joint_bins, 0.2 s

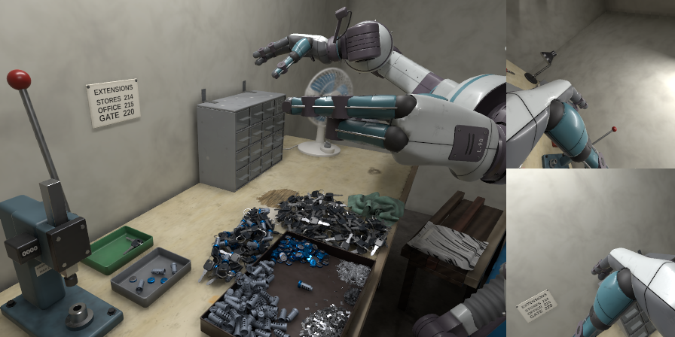R joints 57 103 6 144 44 -94 147, 591 -461 1209, 88 -4 -48, 7 -97 23, 119, tips 21 -14 152, 29 130 154, 6 128 154. L joints 74 23 -9 140 24 -73 104, 690 106 1209, 55 -83 0, -83 -54 -15, 83, tips 21 14 152, 22 -126 154, 8 -55 93. Torso joints 284. Camera 882 465 1290, -25 -89 -38, -97 26 3

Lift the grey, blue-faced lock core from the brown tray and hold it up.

128 128 128 128 128 128 128 198 128 128 128 124 128 128 129 88 103 128 128 128 128 128 128 128 179 128 128 128 128 128 128 128 128 128 128
